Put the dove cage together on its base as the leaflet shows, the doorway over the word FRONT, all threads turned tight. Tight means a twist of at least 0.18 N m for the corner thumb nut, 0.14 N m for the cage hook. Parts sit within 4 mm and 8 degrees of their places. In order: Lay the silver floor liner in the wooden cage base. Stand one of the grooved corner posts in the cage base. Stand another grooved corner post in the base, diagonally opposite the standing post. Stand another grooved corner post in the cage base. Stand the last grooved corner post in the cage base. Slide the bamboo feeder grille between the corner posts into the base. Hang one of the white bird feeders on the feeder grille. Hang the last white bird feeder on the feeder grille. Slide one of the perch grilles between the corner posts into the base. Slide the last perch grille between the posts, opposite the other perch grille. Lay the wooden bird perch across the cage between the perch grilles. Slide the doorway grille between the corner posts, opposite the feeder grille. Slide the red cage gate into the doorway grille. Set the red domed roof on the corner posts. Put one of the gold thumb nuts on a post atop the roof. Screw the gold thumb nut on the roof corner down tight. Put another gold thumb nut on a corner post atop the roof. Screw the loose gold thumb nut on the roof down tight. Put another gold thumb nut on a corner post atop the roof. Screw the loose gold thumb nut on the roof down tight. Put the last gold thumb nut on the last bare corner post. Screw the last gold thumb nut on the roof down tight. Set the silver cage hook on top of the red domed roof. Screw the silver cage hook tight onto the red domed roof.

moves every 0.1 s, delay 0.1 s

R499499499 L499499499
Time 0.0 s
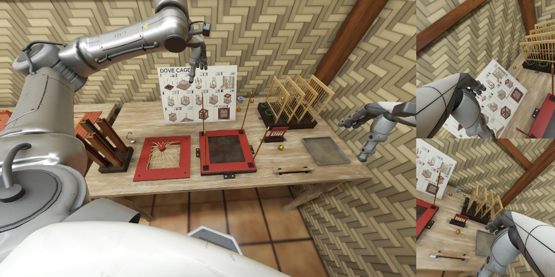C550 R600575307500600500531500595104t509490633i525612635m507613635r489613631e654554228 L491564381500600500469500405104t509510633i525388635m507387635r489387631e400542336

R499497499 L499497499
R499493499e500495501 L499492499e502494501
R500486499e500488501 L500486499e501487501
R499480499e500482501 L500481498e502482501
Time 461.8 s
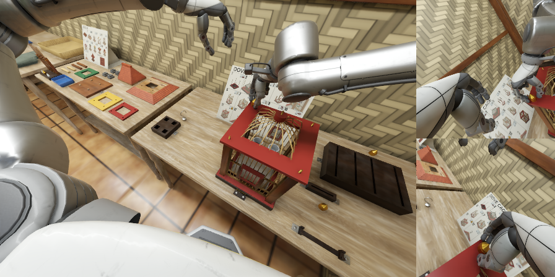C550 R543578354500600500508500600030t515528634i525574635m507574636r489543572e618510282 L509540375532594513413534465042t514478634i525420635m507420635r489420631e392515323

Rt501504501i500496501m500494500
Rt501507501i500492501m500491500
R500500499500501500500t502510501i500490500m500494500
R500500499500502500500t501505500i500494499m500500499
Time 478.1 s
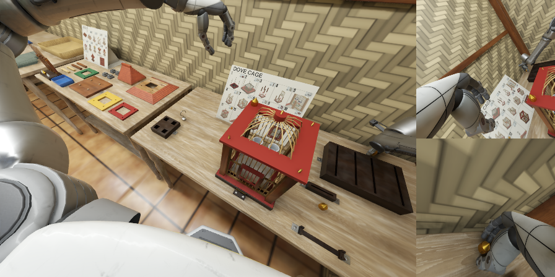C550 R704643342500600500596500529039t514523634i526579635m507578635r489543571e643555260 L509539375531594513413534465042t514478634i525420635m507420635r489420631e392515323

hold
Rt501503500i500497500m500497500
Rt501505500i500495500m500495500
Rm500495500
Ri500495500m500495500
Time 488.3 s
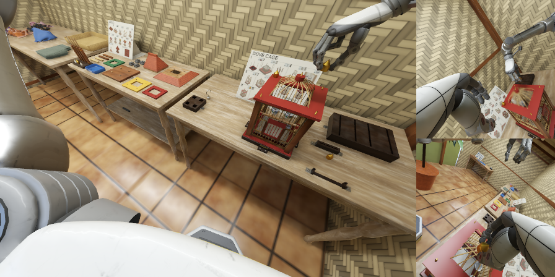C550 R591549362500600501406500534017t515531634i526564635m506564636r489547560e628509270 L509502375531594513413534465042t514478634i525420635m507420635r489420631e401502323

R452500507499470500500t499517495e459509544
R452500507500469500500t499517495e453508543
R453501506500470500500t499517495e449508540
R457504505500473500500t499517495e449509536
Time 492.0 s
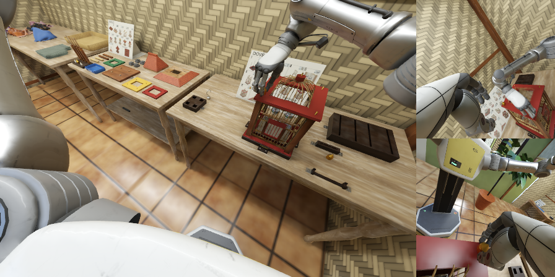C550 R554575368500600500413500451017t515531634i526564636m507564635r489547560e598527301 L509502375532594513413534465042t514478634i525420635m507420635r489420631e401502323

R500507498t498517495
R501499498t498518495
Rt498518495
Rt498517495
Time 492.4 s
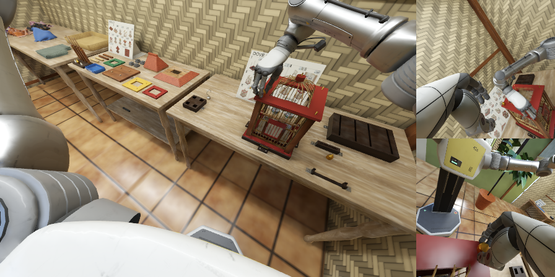C550 R554576368500600499413500451017t515531634i526564636m507564635r489547560e598528301 L509502375532594513413534465042t514478634i525420635m507420635r489420631e402502323

Rt498517495
Rt498517495
Rt498517495
Rt498517495
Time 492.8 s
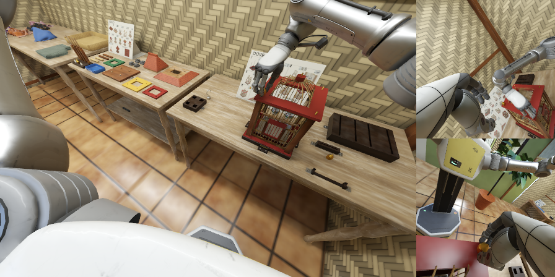C550 R554575368500600500413500451017t515531634i526564636m507564636r489547560e599527301 L509502375532594513413534465042t514478634i525420635m507420635r489420631e402502323

R501501498t498517495
R501502498t498517495
R501503498t498517495
R501504498t498517495
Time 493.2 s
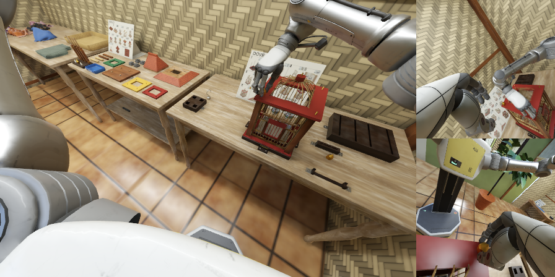C550 R554576368500600500413500451017t515531634i526564636m507564636r489547560e599528301 L509502375532594513413534465042t514478634i525420635m507420635r489420631e402502323

R501504498501500500500t498517495
R501502498t498517495
R501500498t498517495
Rt498517495
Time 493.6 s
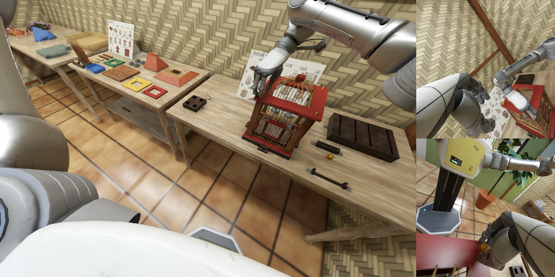C550 R554578368500600500413500451017t515531634i526564636m507564636r489547560e599529301 L509502375532594513413534465042t514478634i525420635m507420635r489420631e402502323

Rt498517495
Rt498517495
R501499498500503500500t498516495m499492496
R501499499500512500500t497516495i499492497
R501499499500524500500t497516495m500492497e521495488
R501499500501539500500t497516495
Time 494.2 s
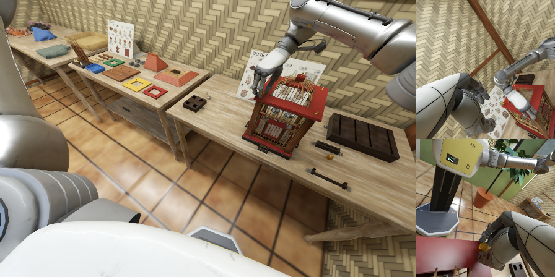C550 R554578368500600500409500458017t515531634i526564636m506564635r489547560e602528300 L509502375532594513413534465042t514478634i525420635m507420635r489420631e402502323

R501498500501550500500t497517495m500492497e539480469
R502498500501554500500t497517495m499491496
R502499500501554501500t497517495e520460468
R502498500502549501500t497516495i497491497
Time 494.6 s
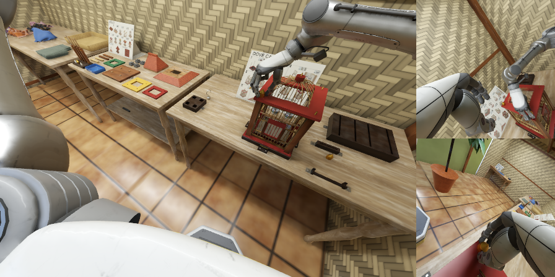C550 R553578369502600499403502525016t515532634i527565636m507564636r489547560e616519288 L509502375532594513413534465042t514478634i525420635m507420635r489420631e401502324

R501498500502545501500t497517495
R501499500502540500500t497517495e472444487
R501498500501535500500t498518495i498490497
R502498499501532500500t497518495m500493497e468465496
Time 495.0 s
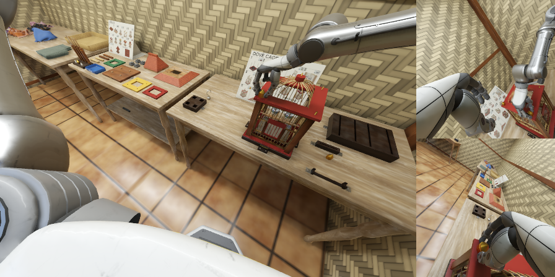C550 R554578369501600500440501580016t515531634i526565636m506563635r489547560e612497279 L509502375532594513413534465042t514478634i525420635m507420635r489420631e402503324

R502498499501532500500t497518495e485487500
R502498499501537500500t497517495i498491497
R502499499501546500500t497517495
R502498499501553500500t497516495i498492497m500494497e463492516
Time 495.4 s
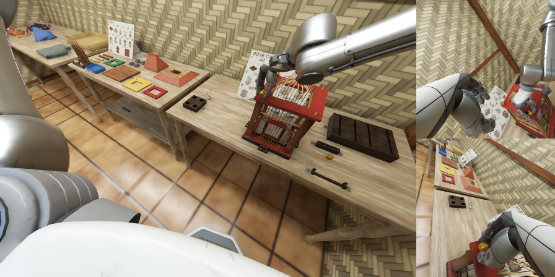C550 R554578369501600499488501599016t515531634i527564636m506563635r489547560e604487277 L509502375532594513413534465042t514478634i525420635m507420635r489420631e402502324

R502498499500555500500t497516495
R502498499500550499500t497516495e449494519
R501498498500542499500t497517495m500495498
R501498498500529499500t498519495m500495498
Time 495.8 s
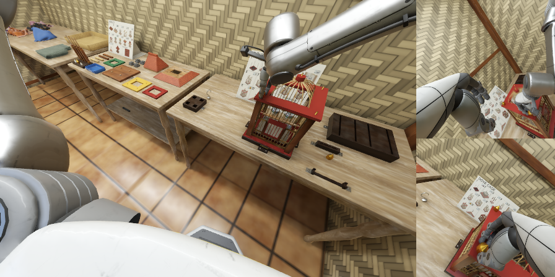C550 R555578369500600500561500579017t515530634i527563635m506563635r489547560e587484284 L509502375532594513413534465042t514478634i525420635m507420635r489420631e402502324

R501498498499514500500t498519494
Rt498519494
R501499499500500500500t498519494
Rt497519494
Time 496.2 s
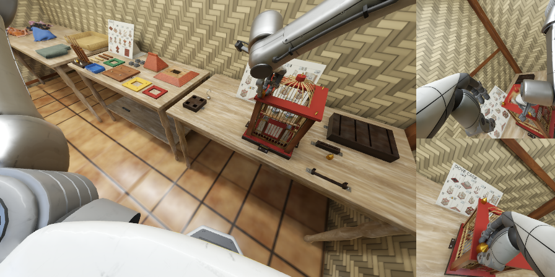C550 R555577368500600500580500560017t515530634i527564635m507563635r489547560e579484287 L510502375532594513413534465042t514478634i525420635m507420635r489420631e402502323

Rt498519494
Rt499510498i499496499m500497499
R500498498500499500500t500499500i500499500m500499500
R498498497500497500500i500501500m500501500
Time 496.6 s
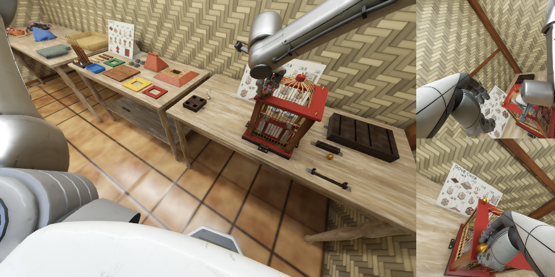C550 R555577369501600500580499560018t515530634i527564636m507563635r489547560e579484287 L509502375532594513413534465042t514478634i525420635m507420635r489420631e402502323

R497499497500495501500
R498498497500491501500t500499500i500501500m500501500
R499497497500485501500i500500499m500501499e511499496
R499496498499475500500t499495500i499504499m500504499
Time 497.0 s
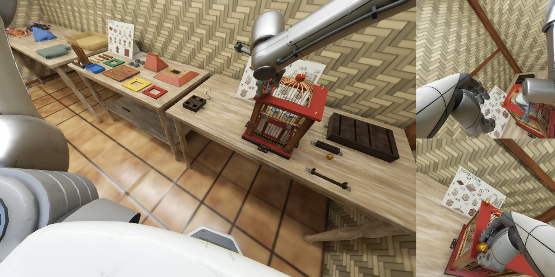C550 R554577368501600500573500569022t515529634i527567636m507566636r489547560e581483286 L509502375532594513413534465042t514478634i525420635m507420635r489420631e402502323

R500494498500462500500i499507499m500509499r500498505
R501496498500453501500t500499500i499508500m500508499r500497507e548509484
R503499498500451502500t500502500i499504500r500497507e545512485
R503499498500452501500i499500500m500500501r500499506
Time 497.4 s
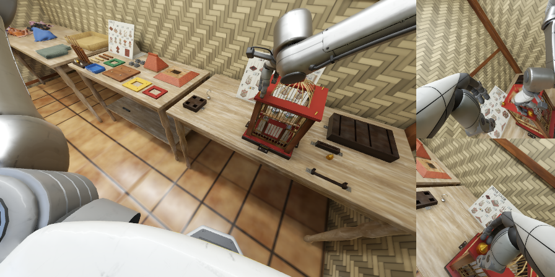C550 R553576368502600499522500598033t514525634i526575635m507575635r489544566e595484280 L509502375532594513413534465042t514478634i525420635m507420635r489420631e402502324

R502500498500455501500t500502500
R501499499500460502500e524518498
R501499500500466502500m500499500r500500501
R502499500500468501500
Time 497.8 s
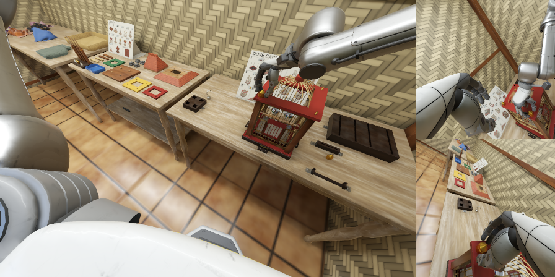C550 R554576368501600500459501591030t515528634i525574635m507574636r489543571e607489276 L509502375532594513413534465042t514478634i525420635m507420635r489420631e402502324

R501500499500466501500
R501500498500462501500
R502500499499456500500
R501500499499452500500e496552529
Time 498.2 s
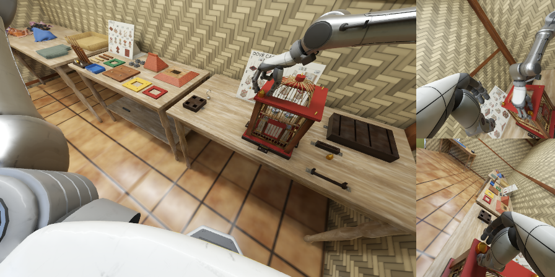C550 R554576368501600501418500557030t515528634i525574635m507574636r489543571e618506279 L509502375531594513413534465042t514478634i525420635m507420635r489420631e401502324

R499501499499451501500
R498502498498454501500
R499504498498461500500e465523532
R500504498499472500500e470514524
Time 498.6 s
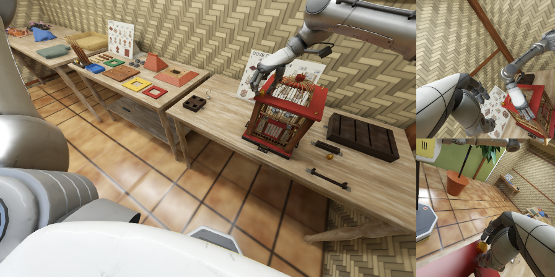C550 R554576368499600501400500490030t515528634i525574635m507574636r489543571e613524291 L509502375531594513413534465042t514478634i525420635m507420635r489420631e401502323

R500502498499486499500e480507514
hold
hold
hold
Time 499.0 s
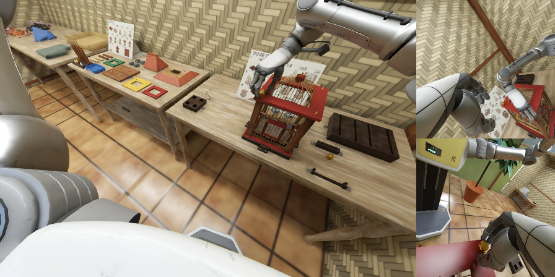C550 R554577368500600501404500472030t515528634i525574635m507574636r489543571e606527297 L509502374532594513413534465042t514478634i525420635m507420635r489420631e401502323

R500499498500501500500t501503500i500498501m500496500
R500499498500502500500t501505500i500495501m500494500
R501499498500504500500t501505500i500494500m500494500
R501499498500506500500t501505500i500493500m500494500
R501499498500512500500t501505500i500496499m500499499
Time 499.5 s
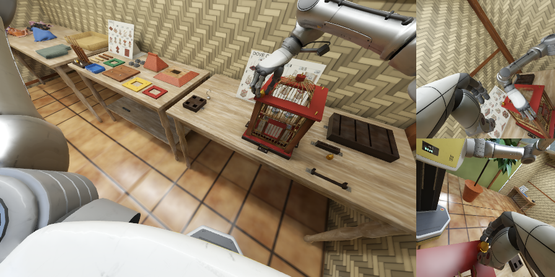C550 R554577368500600500403500475021t515532634i525570636m507569636r489543571e607527296 L509502375532594513413534465042t514478634i525420635m507420635r489420631e402502323

R501500498500519500500t500506499i500496499m500496498
R502500498500532500500t502517494i499492497m500491496r500500497e523486480
R501499498501544500500t503526489i498487495m500487494
R501499498501549500500t502523491m499488495r500500497e519465471
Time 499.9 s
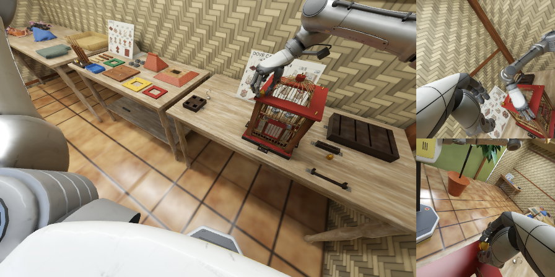C550 R554578368501600500400501505017t516534634i526567636m507567635r489543570e614523291 L509502375532594513413534465042t514478634i525420635m507420635r489420631e401502323

R501498498501548501500t502522492i497488496m499489495r500500497
R500498498501544501500t502523491i497488496m499488495r500500497e491449479
R500498498501540500500t502523491r500500497
R500498498501536500500t502524491m500490496r500501497
